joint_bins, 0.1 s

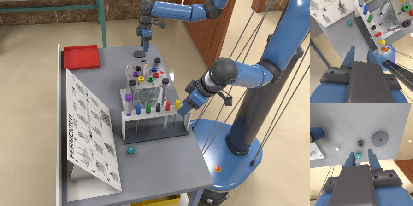R joints 12 8 86 0 -95 -14, 479 -306 110, 0 0 -100, 3 -100 0, 42. L joints 24 4 117 24 -108 -54, 475 297 270, 32 -27 -91, -64 -77 0, 40. Torso joints 834. Base. Camera 777 897 959, -21 -66 -72, -97 24 7

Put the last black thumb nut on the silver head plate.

130 129 118 129 137 126 113 127 127 130 127 128 129 108 128 128 128 128
